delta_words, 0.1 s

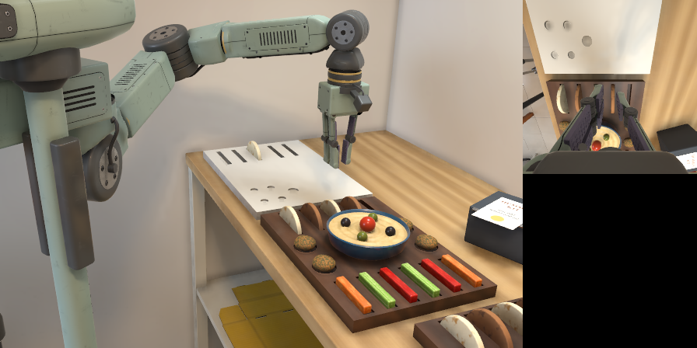R 161 392 1061, 0 100 0, 93 0 37, 20. Base. Camera 517, 1 38 93, 100 -2 0

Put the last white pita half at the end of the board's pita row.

R left 27 up 3 away 47 tipaway 0 close 1 B500500500
